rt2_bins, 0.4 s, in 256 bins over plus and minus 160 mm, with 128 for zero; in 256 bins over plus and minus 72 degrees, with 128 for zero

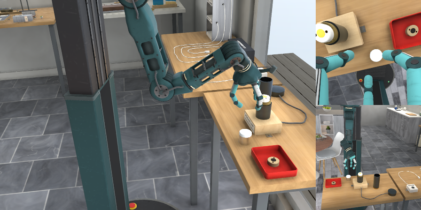R 468 73 962, 20 4 -98, -47 -87 -13, 62, tips 0 -40 152, 34 20 153, -34 20 152. Base. Camera 366 -1100 1579, -18 86 -47, 98 18 -5

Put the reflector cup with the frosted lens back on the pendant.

0 118 112 80 126 118 137 146 128 127 127 128 128 128 128 128 128 128 128 128
